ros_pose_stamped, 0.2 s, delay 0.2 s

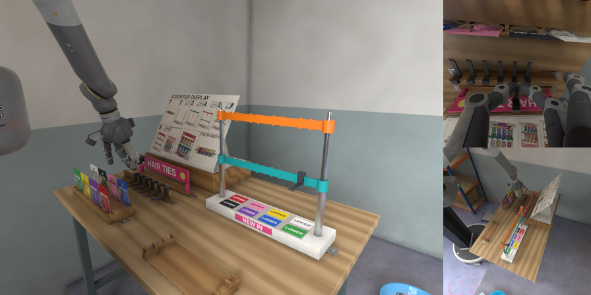R 691 201 99, 29 -7 -95, 44 89 7, 5, tips 0 -15 176, 30 98 175, 0 13 178, -30 102 174. Base. Camera -41 -343 375, 93 26 -25, 26 -96 -1
pose: {position: {x: 0.6914, y: 0.2009, z: 0.0991}, orientation: {x: 0.230, y: 0.961, z: -0.002, w: 0.153}}
gripper: {position: 0.0053}
thumb: {thumb_x: 0.0000, thumb_y: -0.0153, thumb_z: 0.1756}
index: {index_x: 0.0303, index_y: 0.0982, index_z: 0.1747}
middle: {middle_x: 0.0000, middle_y: 0.0132, middle_z: 0.1777}
ring: {ring_x: -0.0303, ring_y: 0.1021, ring_z: 0.1739}
base: {forward: 0.0000, left: 0.0000, turn_left: 0.000}

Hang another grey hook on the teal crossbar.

pose: {position: {x: 0.6548, y: 0.1069, z: 0.1171}, orientation: {x: 0.231, y: 0.961, z: -0.004, w: 0.150}}
gripper: {position: 0.0000}
thumb: {thumb_x: 0.0000, thumb_y: -0.0092, thumb_z: 0.1731}
index: {index_x: 0.0303, index_y: 0.0946, index_z: 0.1766}
middle: {middle_x: 0.0000, middle_y: 0.0033, middle_z: 0.1739}
ring: {ring_x: -0.0303, ring_y: 0.1079, ring_z: 0.1696}
